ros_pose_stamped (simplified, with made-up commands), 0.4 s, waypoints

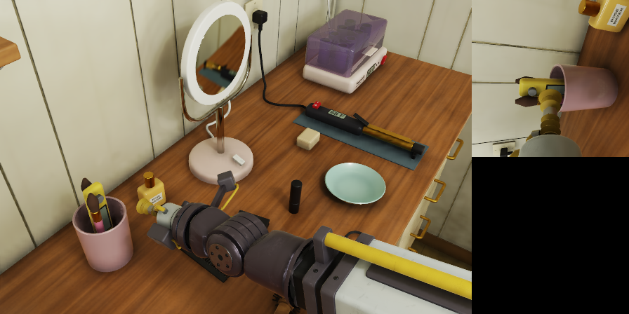R 533 457 135, 70 67 -25, 12 -45 -88, 40. Camera 24 391 653, 75 -12 -65, -16 -99 0
pose: {position: {x: 0.5331, y: 0.4567, z: 0.1353}, orientation: {x: -0.775, y: 0.153, z: -0.354, w: 0.501}}
gripper: {position: 0.0400}

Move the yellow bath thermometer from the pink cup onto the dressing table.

pose: {position: {x: 0.5130, y: 0.4802, z: 0.1305}, orientation: {x: -0.681, y: 0.192, z: -0.349, w: 0.615}}
